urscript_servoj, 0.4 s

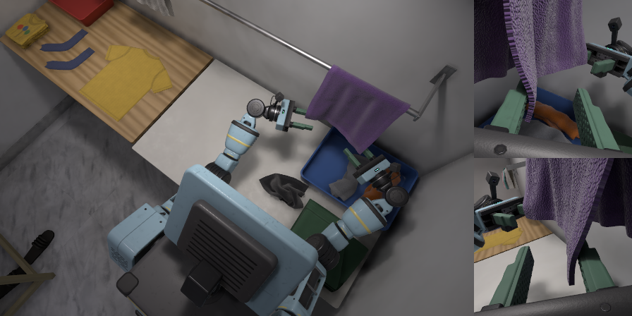R joints 85 -6 28 54 60 -90 112, 716 -128 360, 35 94 -1, 94 -35 -1, 43. L joints 82 -5 8 56 71 -75 116, 719 48 365, 36 -93 -1, -93 -36 1, 45. Torso joints 447. Base. Camera 198 -53 1267, 25 24 -94, 60 -80 -5
servoj([1.4816, -0.0985, 0.4957, 0.9461, 1.0444, -1.5682, 1.9473]) # right
rq_move(154) # right
servoj([1.4294, -0.0914, 0.1457, 0.9703, 1.2437, -1.3074, 2.0322]) # left
rq_move(150) # left
set_torso([0.447])
set_base([0.000, 0.000, 0.0000])

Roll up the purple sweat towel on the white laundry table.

servoj([1.4883, -0.0907, 0.4975, 0.9468, 1.0481, -1.5788, 1.9534]) # right
rq_move(218) # right
servoj([1.4347, -0.0855, 0.1478, 0.9725, 1.2451, -1.3138, 2.0386]) # left
rq_move(218) # left
set_base([0.000, 0.000, -0.0001])
